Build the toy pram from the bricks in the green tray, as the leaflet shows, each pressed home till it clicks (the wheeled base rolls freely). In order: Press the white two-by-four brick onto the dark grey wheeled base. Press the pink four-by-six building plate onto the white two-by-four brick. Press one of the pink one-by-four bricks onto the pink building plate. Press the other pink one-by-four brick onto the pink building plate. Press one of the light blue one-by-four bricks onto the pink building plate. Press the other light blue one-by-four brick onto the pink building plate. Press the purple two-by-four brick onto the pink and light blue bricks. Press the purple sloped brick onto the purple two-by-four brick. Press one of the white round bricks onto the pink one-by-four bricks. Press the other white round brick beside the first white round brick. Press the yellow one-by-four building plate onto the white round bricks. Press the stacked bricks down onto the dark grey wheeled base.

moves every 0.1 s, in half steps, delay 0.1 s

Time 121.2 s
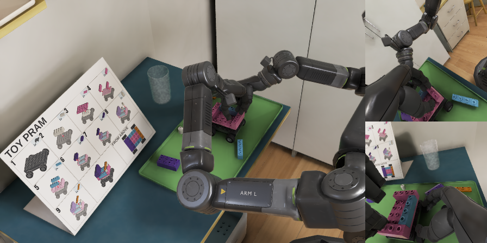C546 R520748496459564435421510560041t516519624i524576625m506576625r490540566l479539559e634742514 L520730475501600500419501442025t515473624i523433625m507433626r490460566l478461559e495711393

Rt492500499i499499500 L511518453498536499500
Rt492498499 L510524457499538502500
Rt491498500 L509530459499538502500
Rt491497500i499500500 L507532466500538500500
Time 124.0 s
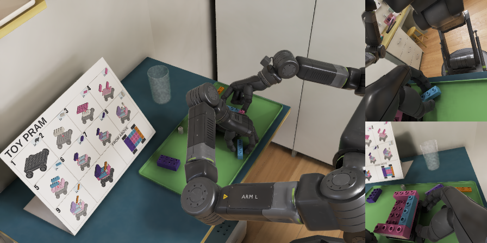C546 R520748496459564435421510560042t515519625i524576625m506576625r490540566l479539559e634742514 L523752460500600500400500506025t515473624i523433625m507433626r490460566l478461559e497718391

Lt500495500i500504500m500506499
Lt500496500i500504500m500506499
Rt490498499 Lt500496500i500504500m500505500
Lt500501500i500505500m501500500
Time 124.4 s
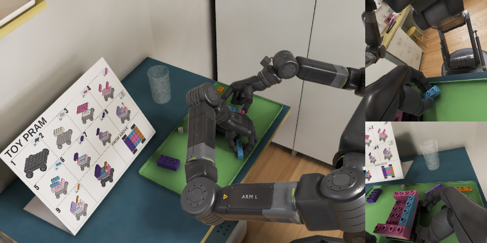C546 R520748496459564435421510560043t515517624i524576625m506576625r490540566l479539559e634742514 L523752460500600500400500506014t515468625i523438625m506440625r490460566l478461559e497718391

Lt500497499i500501500m500501499
Rt490498500 Lt501488496i499504498m500505497r500500498l500500499
Lt502479493i499507497m499509496r500500497l501500497
Lt502476491i498510496m499511495
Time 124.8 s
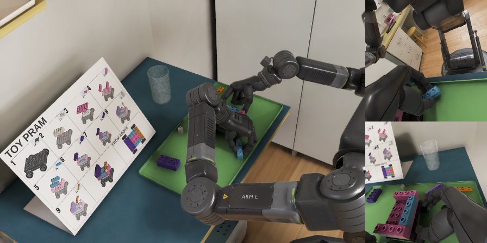C546 R520748496459564435421510560044t515517624i524576625m506576625r490540566l479539559e634742514 L523751460500600500400500506012t515468624i524440625m506441625r490460566l478461559e497718391

Lt502478492r500500497l501499497
Lm499512495r500500497l501499498
Rt490500499 Ll500499498
Lm500511495r500500497l500500498
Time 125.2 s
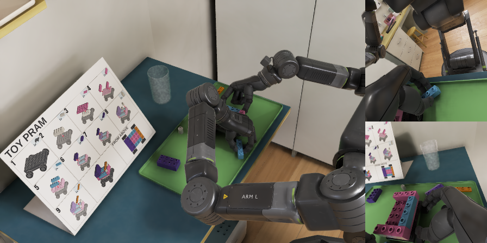C546 R520748496459564435421511560045t515516624i524576625m506576625r490540566l479539559e634742514 L523752460500600500400500506010t516466624i523440625m506441625r490460562l479460555e497718391

hold
Rt490501499 L501484498500492500500r500500497l500499498
L503466499500482500500
L508448496500474500500
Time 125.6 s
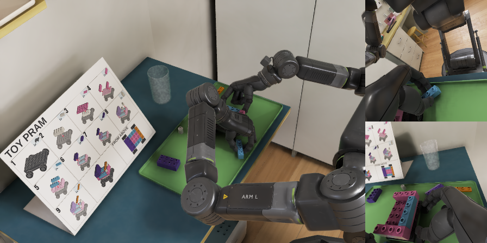C546 R520748496459564435421511560045t515516624i524576625m506576625r490540566l479539559e634742514 L523751460500600500400500504010t516466624i523440625m506442625r491460559l479460553e497717391

L515438492500466500500r499499499l500499499
L519430493500462500500
L521428498501462498500
L513430511501460498500r500499499l500500499
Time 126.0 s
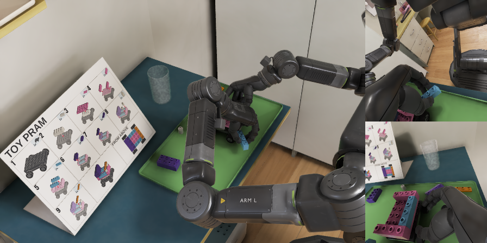C546 R520748496459564435421511560044t515517624i524576625m506576625r490540566l479539559e634742514 L526738460500600500402500481010t516466624i523440625m506442625r490459557l478458552e494715387

L502436526501460498500
L485454541500462500500
L468474553500462500500t501479492r500498499
Rt490500500 L457492556501460498500
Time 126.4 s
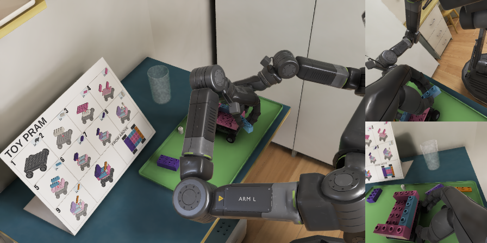C546 R520748496459564435421510560044t515517624i524576625m506576625r490540566l479539559e634742514 L526725465501600500411501454010t516466624i523440625m506442625r490458556l478458551e492710388

L450506551501460498500
Rt490500500 L455514542500462500500e499494502
L465520531502462501500
Rt491499499 L476522517502468501500
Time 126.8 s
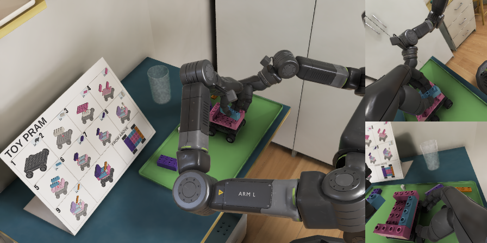C546 R520748496459564435421511560043t515518625i524576625m506576625r490540566l479539559e634742514 L517726476502600500428501430010t516466624i523440625m506442625r490457556l478458551e493708391

Rt491498499 L487526506502476501500
L497518501500486500500
Rt491497499
hold
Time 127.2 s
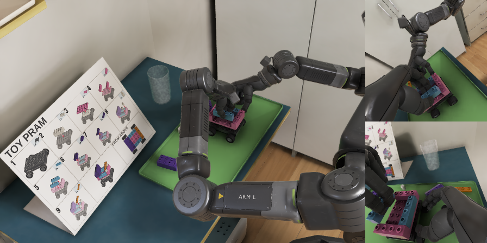C546 R520748496459564435421510560042t515519625i524576625m506576625r490540566l479539559e634742514 L513731479502600501443502418010t516466624i523440625m506442625r490457556l478458551e493710388

Rt491497499 L501498498502500501500
hold
hold
hold
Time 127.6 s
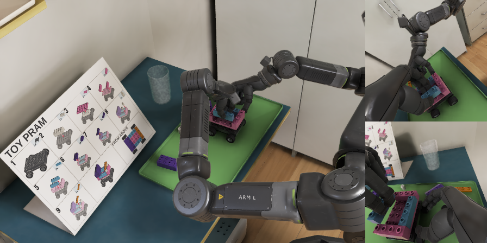C546 R520748496459564435421510560044t515517624i524576625m506576625r490540566l479539559e634742514 L513731479502600501443502418010t516466624i523440625m506442625r490457556l478458551e493710388

Rt492499499
hold
L501500498503500505500
L500500500506498513500
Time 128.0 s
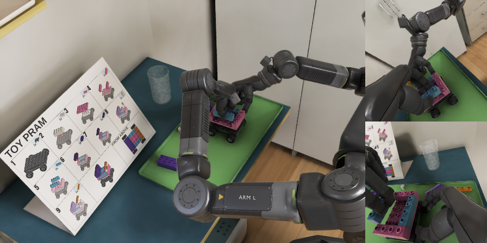C546 R520748496459564435421511560045t515516624i524576625m506576625r490540566l479539559e634742514 L513731479502600501443502418010t516466624i523440625m506442625r490457556l478458551e493710388

L502504501506498513500
Rt492500500 L503506499504500508500
L501506498
L501504496
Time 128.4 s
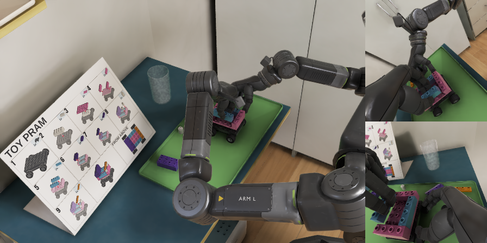C546 R520748496459564435421510560045t515516624i524576625m506576625r490540566l479539559e634742514 L513732479495600505443501418010t516466624i523440625m506442625r490457556l478458551e493711387

L503502497
hold
L501502498499500497500
L500504500497500495500
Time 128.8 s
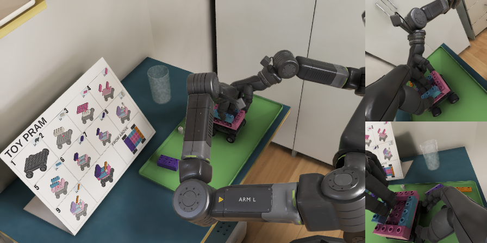C546 R520748496459564435421511560044t515517625i524576625m506576625r490540566l479539559e634742514 L513733479494600505443501418010t516466624i523440625m506442625r490457556l478458551e493711386

Rt493500499 L498504499495500494500
L498502499495500494500
L498502499497500495500
L500500500
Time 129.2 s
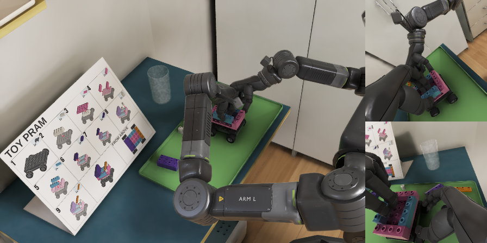C546 R520748496459564435421510560045t516517624i524576625m506576625r490540566l479539559e634742514 L513734479498600502443501418010t516466624i523440625m506442625r490457556l478458551e493712387

hold
hold
hold
Rt493501500i500499500
hold
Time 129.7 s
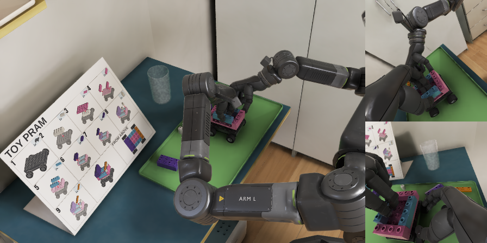C546 R520748496459564435421510560045t516517624i524577625m506576625r490540566l479539559e634742514 L513734479499600502443501418010t516466624i523440625m506442625r490457556l478458551e493712387

L502498501
hold
hold
Rt493499500
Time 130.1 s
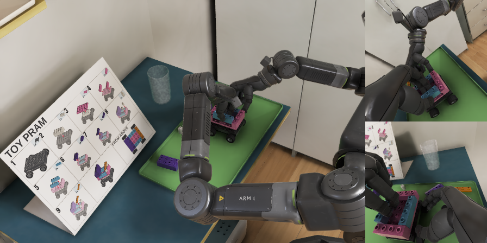C546 R520748496459564435421510560043t516518624i524576625m506576625r490540566l479539559e634742514 L513734479499600502443501418010t515466624i523440625m506442625r490457556l478458551e493712388

hold
hold
L499502497501500498500
L499504497499498496500
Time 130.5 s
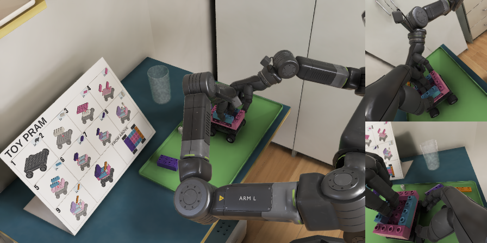C546 R520748496459564435421510560043t516518625i524576625m506576625r490540566l479539559e634742514 L513734479499600502443501418010t515466624i523440625m506442625r490457556l478458551e493712388

L499506497
L500506500500500500500
Rt492498499 L501506498
L501506498
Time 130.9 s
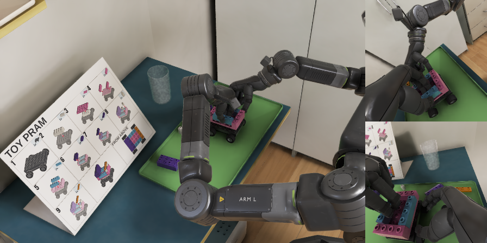C546 R520748496459564435421510560043t516518625i524576625m506576625r490540566l479539559e634742514 L513736479501600502444502417010t515466624i523440625m506442625r490457556l478458551e493713387

L501504498
Ri500501500 L501504498
Lt500479492i499509497m499512494
hold
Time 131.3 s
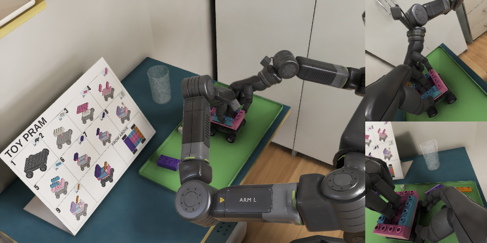C546 R520748496459564435421510560044t516518624i524576625m506576625r490540566l479539559e634742514 L513737479501600502444502417010t516466624i523440625m506442625r490457556l478458551e494713387

hold
L500508500t501475490i499511496m499513493
L500512500t503467484i498515494m499517490
L501516498t503466483i498516494m499518490
Rt493497500 L501520498t503465483i497515494
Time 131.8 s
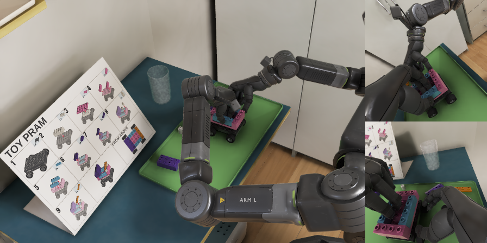C546 R520748496459564435421510560043t516518624i524576625m506576625r490540566l479539559e634742514 L513737479501600502444502417010t516466624i524440625m507442624r490457556l478458551e494713387

hold
Lm502516492
L500510500
L498504499
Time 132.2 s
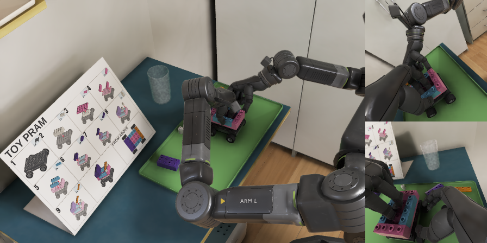C546 R520748496459564435421510560043t516518624i524577625m506576625r490540566l479539559e634742514 L513738479501600502444502417009t515466624i523441625m501443624r490457556l478458551e494714387

L500502500
Rt492496500 L500500500
Ri500499500 L500500500
hold
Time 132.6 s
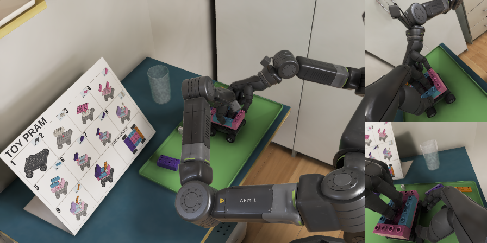C546 R520748496459564435421510560044t516518624i524577625m506576625r490540566l479539559e634742514 L513737479501600502444502417009t515466624i523440625m501442625r490457556l478458551e494714387

Lt503466483i498516493m504517491
hold
hold
Rt493499499
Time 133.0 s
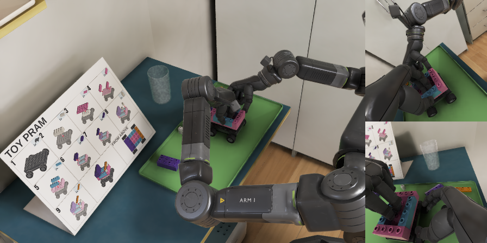C546 R520748496459564435421510560046t515515625i524576625m506576625r490540566l479539559e634741514 L513737479501600502444502417009t517466624i525441625m510442625r490457556l478458551e494714387

Rt493500499
Rt493501499
Rt493502499 Lt499469486i496514495
Lt499485495i498506498m498507497
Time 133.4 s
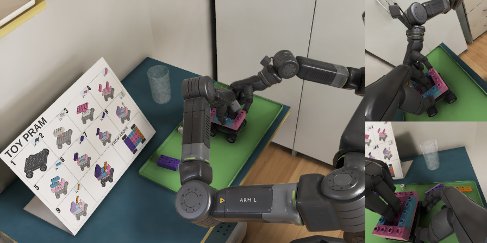C546 R520748496459564435421511560047t516514624i524576625m506576625r490540566l479539559e634741514 L513737479501600502444502417009t517466624i525441625m510442625r490457556l478458551e494714387

Rt493503499 Lt500501500i501500500m501500500
Rt493503500 Li501499500m500499500
Rt493503500 Lt500501500i500498500m500498500
Rt493503500 Lt500501500i500498500
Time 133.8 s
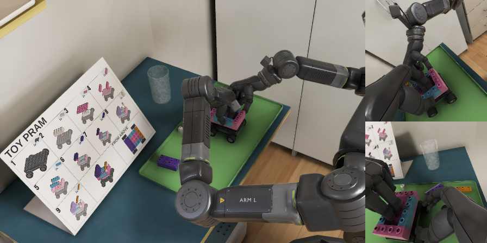C546 R520748496459564435421511560046t516515624i524576625m506576625r490540566l479539559e634742514 L513737479501600502444502417013t517468624i526439625m510441625r490457556l478458551e494714387

Lt500503500i500496500m501496500
Lt499509500i499491500m499490500r500502504l500501504
Ri499500500 Lt499514500i499486500m499485500l500501503
Lt499512500i499488500r500502507l501502506
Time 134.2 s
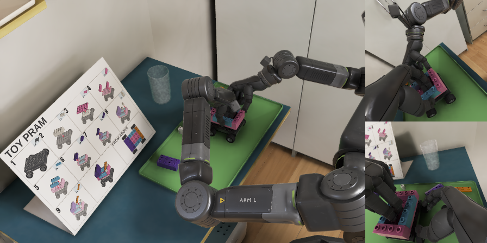C546 R520748496459564435421510560043t516518625i524576625m506576625r490540566l479539559e634742514 L513738479501600502444502417021t517472624i526435625m510436625r490457556l478459551e494714387

Lt499507500i499494501m497489501r500500504l500500503
Rt493498499 Lt499502500i499498500m497490501r500500504l500499503
Li499500500m498491501l500500502
Rt494496500i500499500 Lm498491501r500500502
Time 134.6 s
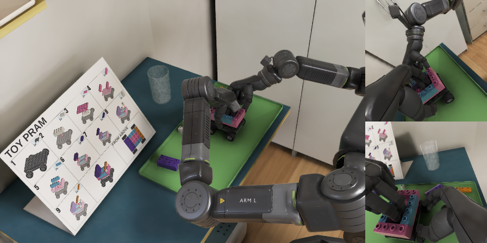C546 R520748497459564435421510560041t515521624i523577625m506576625r490540566l479539559e634741514 L513737479501600502444502417043t516483624i524423626m507427624r490459563l478460557e494714387

Rt494495500 Lr500500502
Lm498494501l501500501
Rt494494500 Lr500501501l501500501
Ri500499500 L496484499m499495502
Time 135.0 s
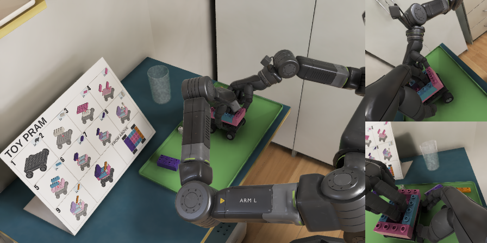C546 R520748497459564435421510560041t515520624i523577625m506576625r490540566l479539559e634741515 L513737479501600502444502417045t515483624i524423625m506423625r490459565l478460558e494714387

Rt494493501 L493462496498498499500l500501501
L469460480500494500500m501500501
Rt494495500 L436480457499492502500m501504499
L414498439497490501500m501505499
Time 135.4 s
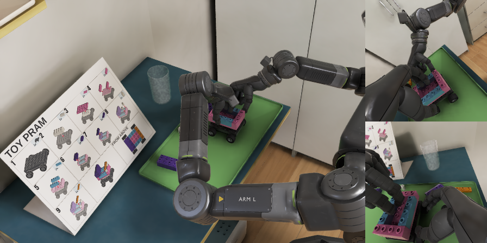C546 R520748497459564435421510560045t516515625i524575625m506576625r490540566l479539559e634742514 L510732478501600502445502416047t515483624i524423625m505418627r490460566l479461560e492711386

Rt493499499i500501500 L409512435498488499500
L413520439500490500500e492498441
Rt493502500 L412522440499490502500
L412526440497490501500
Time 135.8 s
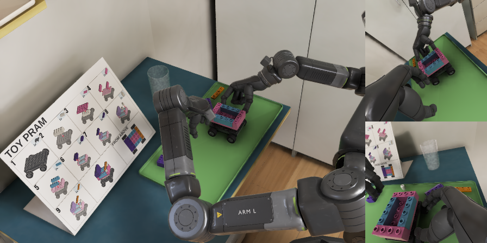C546 R520748496459564435421510560048t516513624i524576625m506576625r490540566l479539559e634741514 L491734465501600501452501412045t515483624i524423625m506423626r490460566l479461560e490710373

Rt493503500 L416530442497490501500
L426534449499490502500
Rt493503499 L446540464500490500500
L471530480
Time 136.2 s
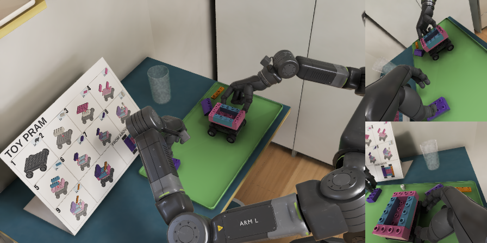C546 R520748496459564435421511560046t516516625i524576625m506576625r490540566l479539559e634741514 L473740453500600500459500409045t515483624i524423625m506423626r490460566l479461560e490711364

L490512493499496502500
hold
hold
Ri500498500
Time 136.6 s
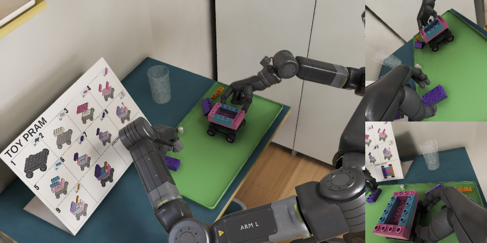C546 R520748496459564435421510560044t516518624i524577625m506576625r490540566l479539559e634741514 L469745451500600500462500408045t515483624i524423625m506423626r490460566l479461560e490712362

hold
L500500500
L499504504500502500500
Rt493499500 L498508508
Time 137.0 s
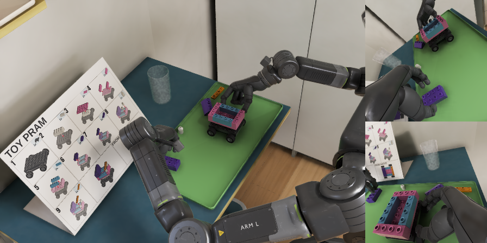C546 R520748496459564435421510560043t516518624i524577625m506576625r490540566l479539559e634742514 L469745451500600500462500408045t515483624i524423625m506423626r490460566l479461560e490712362

L498516506
L499522502
Ri499499500 L501524498
L501518498
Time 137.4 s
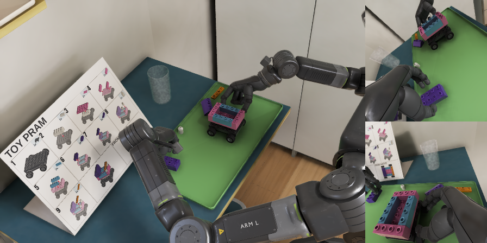C546 R520748496459564435421510560043t516518624i524576625m506576625r490540566l479539559e634742514 L469748452500600500461500408045t515483624i524423625m506423626r490460566l479461560e491714364

Rt493498500 L501514498
L502508501
L502502501
hold
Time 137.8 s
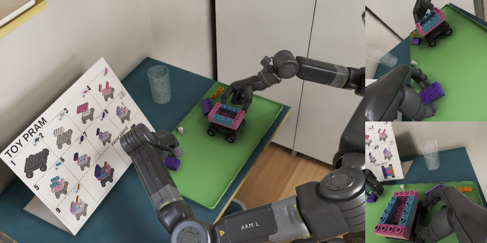C546 R520748496459564435421510560043t516518625i523576625m506576625r490540566l479539559e634741514 L469752452500600500461500408045t515483624i524423625m506423626r490460566l479461560e491715364

hold
Lt500496500i500504500m500504500
Lt500495500i500505500m500505500
Li500505500m500505500
Rt494498499 Lt500496500i500505500m500506500
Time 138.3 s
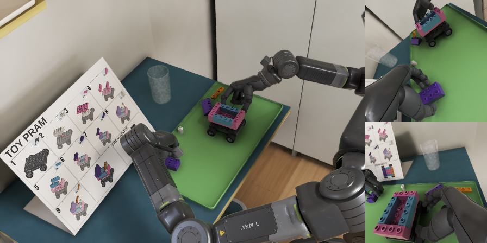C546 R520748496459564435421510560043t516518625i523576625m506576625r490540566l479539559e634741514 L469752452500600500461500408039t515480624i524426625m506426626r490460566l479461560e491715364

Lt500496500i500505500m500505500
Ri500501500 Lt500496500i500505500m500506500
Lt500495500i500505500m500506500
Lt500498499i500501500m500501499
